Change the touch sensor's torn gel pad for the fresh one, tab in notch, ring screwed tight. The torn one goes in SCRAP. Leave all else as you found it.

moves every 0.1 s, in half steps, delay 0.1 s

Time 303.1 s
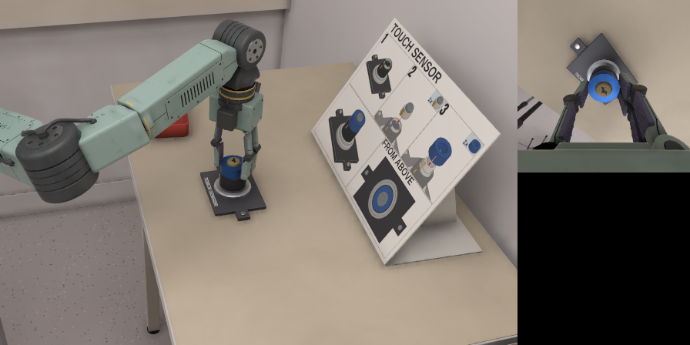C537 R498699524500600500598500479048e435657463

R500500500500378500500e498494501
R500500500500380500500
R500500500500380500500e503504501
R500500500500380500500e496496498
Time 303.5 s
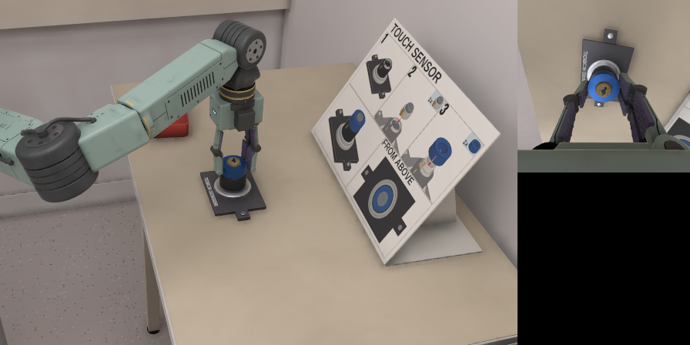C537 R498699524500600500579500561048e435658463

R500500500500382500500
R500500500500382500500e500500500
R500500500500382500500e497494499
R500500500500384500500
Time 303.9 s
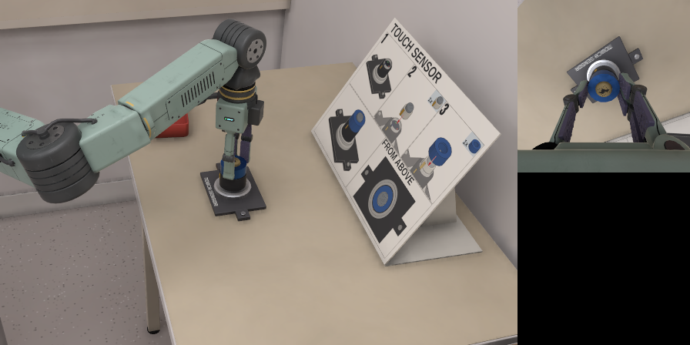C537 R498699524500600500505500600048e435657463

R500500500500406500500
R500500500500432500510
R500500500500460500509
R500500500500480500500
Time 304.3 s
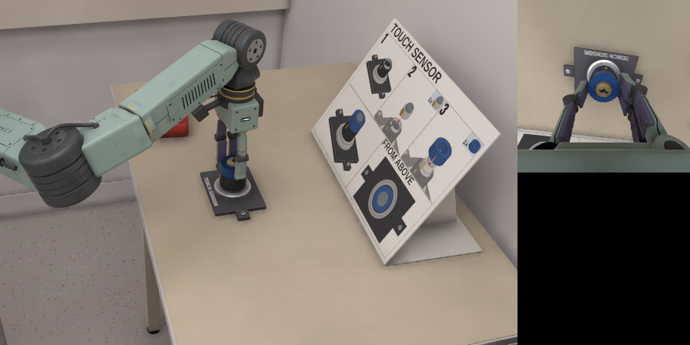C537 R498699524500600500454500589055e436660463

hold
hold
hold
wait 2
R500502500500512500500
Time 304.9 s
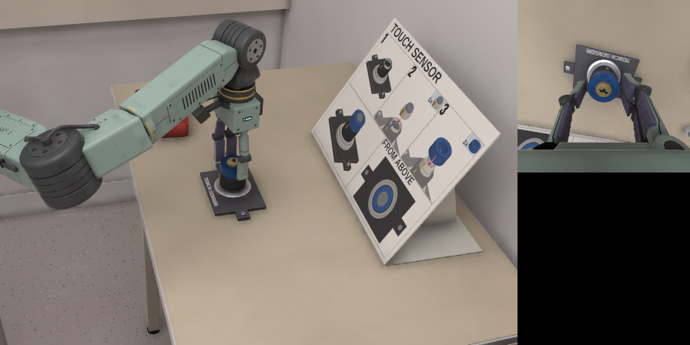C537 R498699524500600500451500587057e436660463

R500502500500530500500
R500502500500564500500
R500500500500598500500
R500500500500614500500
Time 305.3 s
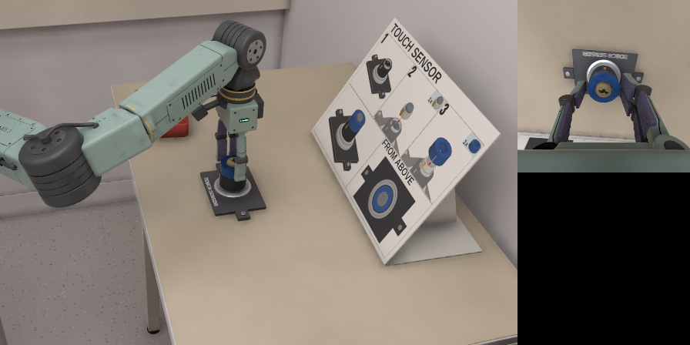C537 R498699524500600500482500598057e435657463

R500500500500618500500
R500500500500620500500e486464504
R498500501500620500500
R500500500502620499500
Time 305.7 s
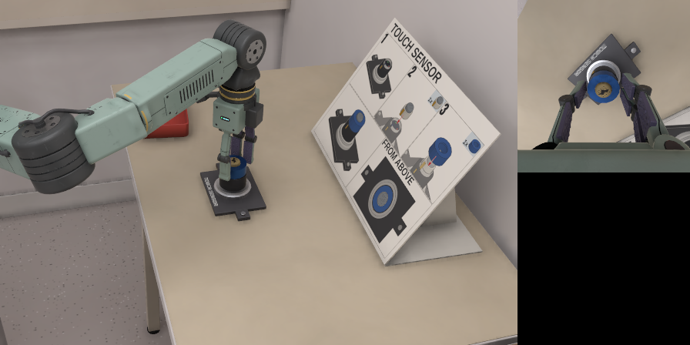C537 R498699525500600500563500577057e432650464

R500500500502618499500e494492499
R499500498500622500500
R500500500500618500500e500500500
R500498500500618500500e499502498
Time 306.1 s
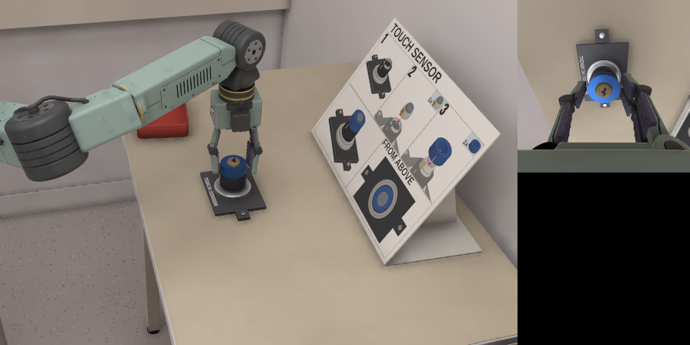C537 R498699525500600500599500513057e431648465

R500500500502620499500e500500500
R500500500500622500500e500500500
R500500500500620500500
R501500502500618500500e502506499
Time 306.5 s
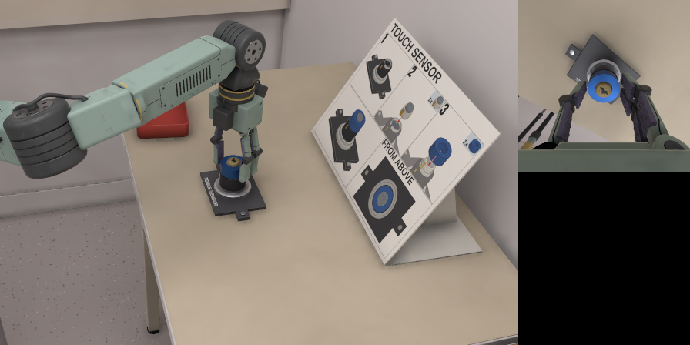C537 R498699524500600500575500433057e431648464

R500500500500620500500
R500500500500620500500e503508498
R502500499500620500500e498502497
R500500500500620500500e500500500
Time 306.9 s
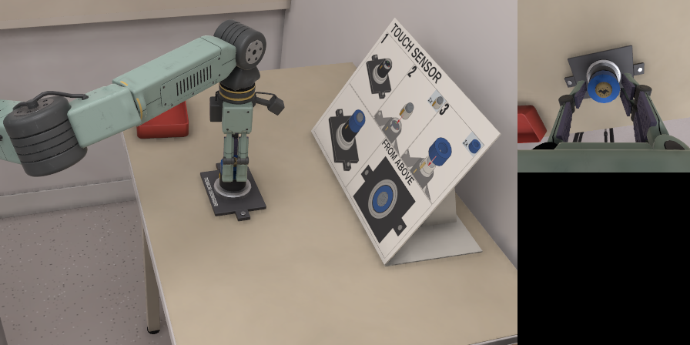C537 R498699524500600499498499400058e431648465

R500500500500620500500e500500500
R500500500500620500500e498496501
R500500500500614500500e502506499
R500500500500596500500
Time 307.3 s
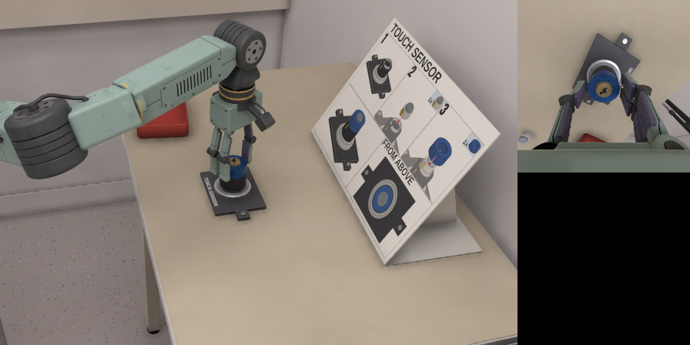C537 R498699525500600500423500436057e431648465

R500500500500568500487
R500500500500542500500
hold
R500500500500484500500
